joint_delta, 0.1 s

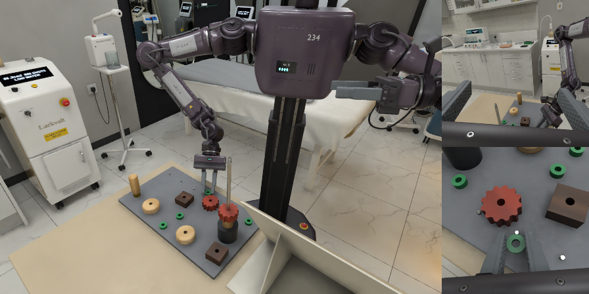R joints 55 74 -126 125 31 -41 -111, 369 -238 830, 67 11 -74, 16 -99 0, 22. L joints 44 63 -29 113 -42 48 -124, 449 84 1259, -4 -100 -7, -98 6 -21, 110. Torso joints 786. Base. Camera 1015 -24 1448, -81 -21 -54, -26 97 1

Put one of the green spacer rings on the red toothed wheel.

R488502513500498501498478 B500500500
